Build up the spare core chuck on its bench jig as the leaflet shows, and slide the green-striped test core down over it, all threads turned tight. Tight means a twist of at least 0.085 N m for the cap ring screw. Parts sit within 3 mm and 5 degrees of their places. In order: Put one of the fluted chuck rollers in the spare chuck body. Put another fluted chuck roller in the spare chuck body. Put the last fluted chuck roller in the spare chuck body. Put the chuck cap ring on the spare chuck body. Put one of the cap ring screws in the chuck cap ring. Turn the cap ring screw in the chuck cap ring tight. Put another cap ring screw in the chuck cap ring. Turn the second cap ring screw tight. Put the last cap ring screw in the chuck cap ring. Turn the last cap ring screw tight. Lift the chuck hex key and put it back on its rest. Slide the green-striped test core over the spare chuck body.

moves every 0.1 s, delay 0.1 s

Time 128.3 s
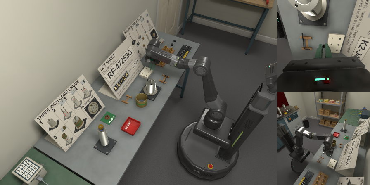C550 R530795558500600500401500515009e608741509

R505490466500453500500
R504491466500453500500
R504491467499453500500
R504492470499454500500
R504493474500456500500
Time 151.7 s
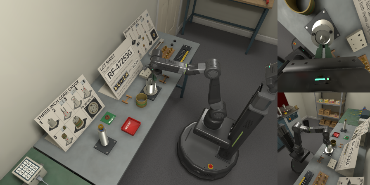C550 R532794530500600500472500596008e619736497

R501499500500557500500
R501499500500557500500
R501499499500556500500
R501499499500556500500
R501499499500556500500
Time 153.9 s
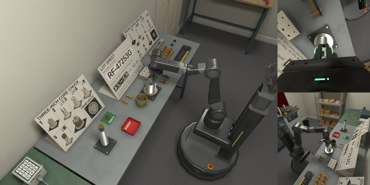C550 R532791530500600500560500420013e619735497

R515485511501484502500
R516494512503471503500
R514501511505460504500
R513505511506456504500
R514505512507455504500
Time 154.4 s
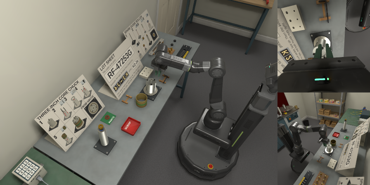C550 R539787535493600504591508460013e629732497

R515506513508455503500
R516507514509455503500
R518508515510455502500
R520508515512455501500
R519508515513455501500
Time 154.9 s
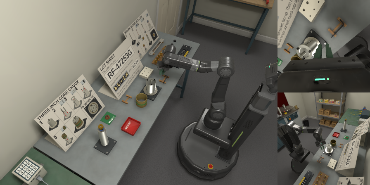C550 R548791543482598510589512545013e642730495

R520508516513456500500
R519509516514456499500
R517509514515456499500
R515509512516457499500
R513509512518457498500
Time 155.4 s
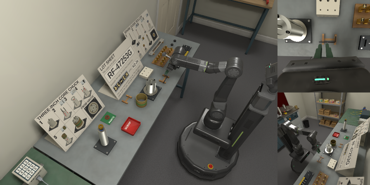C550 R558796551471594516524491597013e652729492

R514513512519457498500
R514517511519458497500
R510521508520459496500
R504525505521460496500
R500523503519465496500
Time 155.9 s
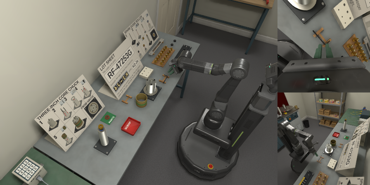C550 R564806557461589522448459575013e658729489

R499518502516472497500
R497515501509484498500
R496513501503495499500
R497508502
R499503501
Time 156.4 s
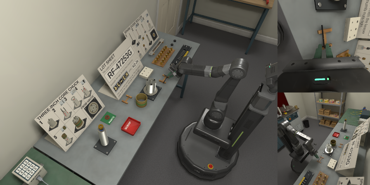C550 R562815558457587525425450543013e655729491

hold
hold
hold
R496506502
R492512504500499500500
R492513504
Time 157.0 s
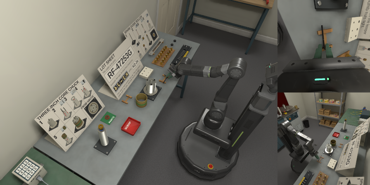C550 R561818559457587525425450543013e652729492

R495510503
R498505501
hold
R500500500
R500500500500500500487
hold
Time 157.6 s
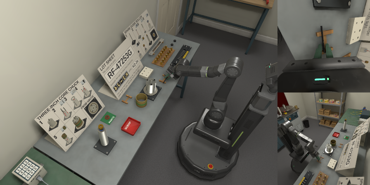C550 R559821560457587525425450543013e649729494

hold
hold
hold
hold
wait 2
R500489500
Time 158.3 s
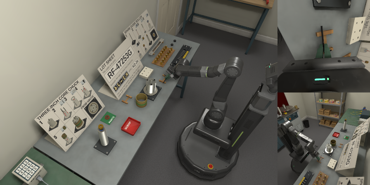C550 R559821560457587525425450543004e649729494

R500478499498501501500
R498470496490505502500
R496465493481510502500
R494461491474512502500
R492459489472513501500
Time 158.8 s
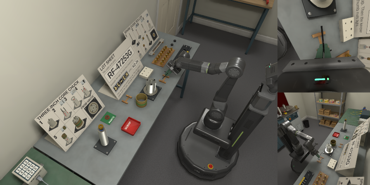C550 R557805557456589508433461564004e651729493

R490461487471514499500
R487465483471514497500
R482472480471513495500
R479478478472513493500
R477484476472513491500
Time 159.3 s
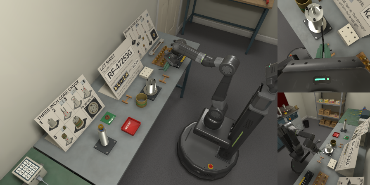C550 R549787548459586472453507588004e641730500

R476488474472513490500
R473493472472512489500
R471495470473511487500
R470496469474510485500
R470497470474510484500
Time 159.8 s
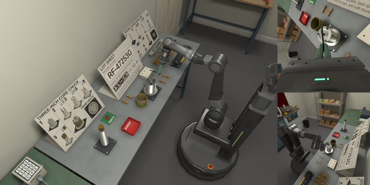C550 R534783532467572439481558579004e626735509

R472497472474509482500
R476497475476507482500
R479499478482505485500
R481500481487503489500
R489504488492502494500
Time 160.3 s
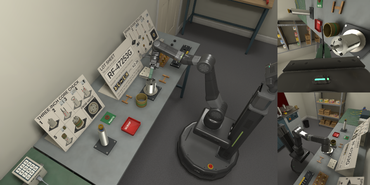C550 R520782520477552418510585551004e612741515

R496509495496501497500
hold
hold
R501500500
hold
hold
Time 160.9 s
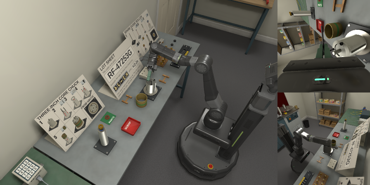C550 R519785518477550416513587548004e610742516

hold
R501500500
R501502500
R501503500
R501502499
R501501499500501500500
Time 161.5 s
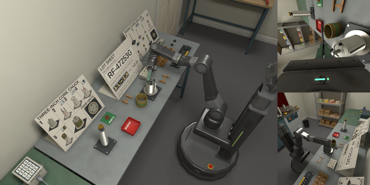C550 R519786519477550416513587548004e610742516

R501501500500502500500
R501501501500505500500
R501500502500507500500
R502499502500508501500
R502499502500508501500
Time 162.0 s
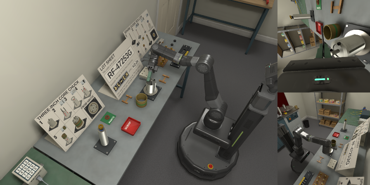C550 R519786519470550418517587547004e614740514

R502499502500508500500
R502499502500509499500
R502499502500510499500
R502499502501511500500
R502499502500512500500
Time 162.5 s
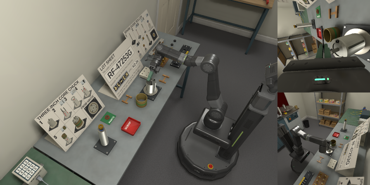C550 R519786520456549425524587543004e621736510

R503499503500513499500
R503499503500513499500
R503499502500511499500
R503499501500507499500
hold
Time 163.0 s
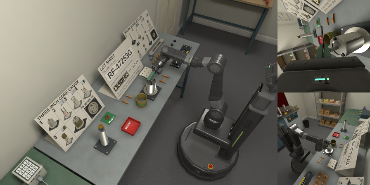C550 R519786521441550437533587537005e629733506

R502499500
hold
R502499500499499500500
R501498499500496501500
R501498498501494502500
R501496498500494501500
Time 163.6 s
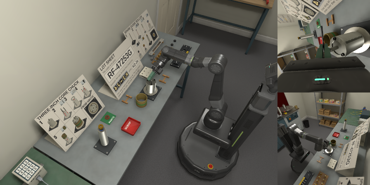C550 R519786521442550435531587538004e628734506

R500494498500495501500
R500488499500498500500
R499483503500502500500
R493485516500508500500
R486493528500512500500
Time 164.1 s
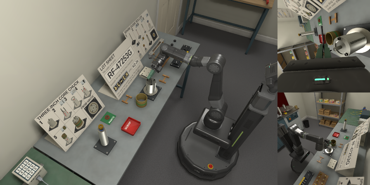C550 R519781522443549434530587539004e627734507

R486502528500511500500
R490508521500509501500
R496510511500506501500
R500509503500503500500
R501505500
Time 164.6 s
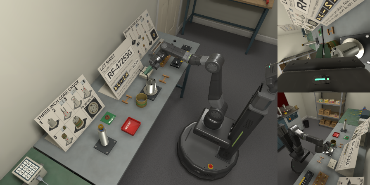C550 R513784534433549444536587533004e625735510

hold
R501500499
hold
hold
R501500499501500500500
R501502499
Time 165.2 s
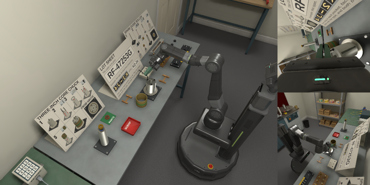C550 R513785533433549444536587534004e625735510

R500503499
R500502500
R501501500500501500500
R502501500500502500500
R502501500501505500500
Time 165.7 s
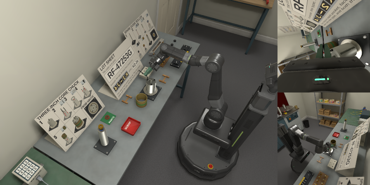C550 R513786534432549446536587533004e626735509

R502501500501507499500
R502499500500507500500
R503499501500507500500
R503499501500508500500
R503499501500509500500
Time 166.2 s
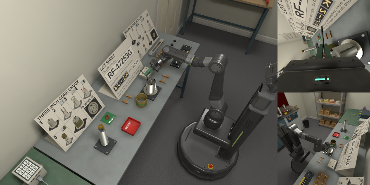C550 R514786534425550456541587528004e631733505

R503499501500510499500
R503499501500511499500
R503499501499512500500
R504499501499513500500
R504498501500513500500
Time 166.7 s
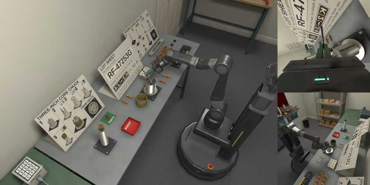C550 R515786535417550474546587519005e638731500

R504498500500511500500
R503498500499507500500
hold
hold
R501498499500496501500
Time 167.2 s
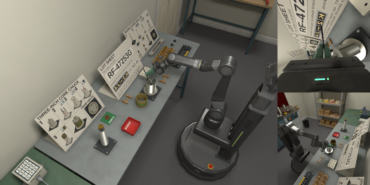C550 R515786536415550482548587514005e641730497

R500498498500492501500
R500496498500493501500
R500493498500495501500
R500486498500496500500
R503481500
